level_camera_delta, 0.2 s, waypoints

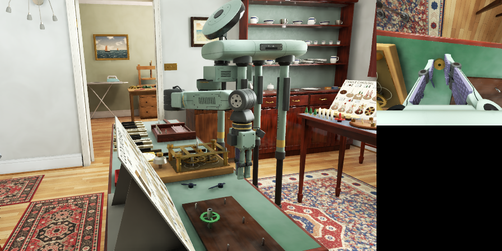R 172 357 875, 0 100 0, 34 -1 -94, 23. Base. Camera 415, 0 22 98, 100 2 0

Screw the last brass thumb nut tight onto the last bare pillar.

R498441510500485500487 B500500500
